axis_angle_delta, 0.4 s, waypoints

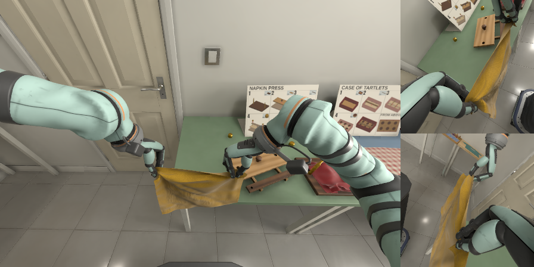R 348 -91 249, -16 0 -99, 37 93 -6, 0, tips 12 30 105, 20 40 105, 5 43 106. L 349 122 250, -39 0 -92, -84 42 35, 0, tips 13 -36 105, 21 -42 105, 6 -39 106. Base. Head 0 34. Camera 150 1 571, 74 0 -67, 0 -100 0

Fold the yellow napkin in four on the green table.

right position: 1.9 -0.1 -8.8; rotation: -0.01 -1.00 0.04 4.1; thumb: 0.1 1.2 -0.4; index: -0.1 -0.4 -0.2; middle: 0.0 -0.5 -0.2
left position: 1.9 -0.1 -8.8; rotation: -0.31 0.94 -0.16 0.5; thumb: 0.1 -1.8 -0.8; index: -0.4 0.9 -0.4; middle: -0.2 0.9 -0.6
base: 0.0 0.0 0.0
head: 0.0 -0.2
